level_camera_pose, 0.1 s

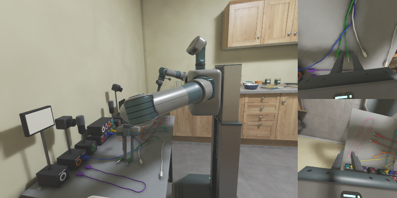R 72 278 1486, -27 96 4, -17 0 -99, 31. L -142 475 728, -4 96 -27, 99 0 -15, 31. Base. Camera 1301, -1 20 98, 100 6 0
R518570621473596504483500401031 L464619432496596473599500485031 B500500500

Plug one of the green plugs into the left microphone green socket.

L464621431496596473599500485031
